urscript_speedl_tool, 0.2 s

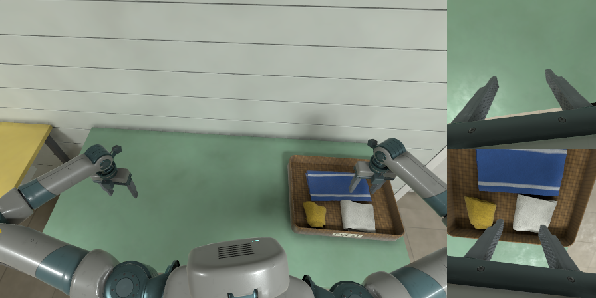R 528 1000 514, 4 100 -1, 99 -4 -10, 70. L -424 1016 514, 0 100 0, 99 0 -11, 92. Base. Camera 1228, -1 81 58, 100 2 0

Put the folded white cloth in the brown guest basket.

speedl(in_tool([0.041, -0.020, -0.115, 0.11, 0.00, 0.00]), a=5) # right
rq_move(116) # right
speedl(in_tool([0.000, 0.000, 0.000, 0.00, 0.00, 0.00]), a=5) # left
rq_move(71) # left
set_base([0.000, 0.000, 0.00])
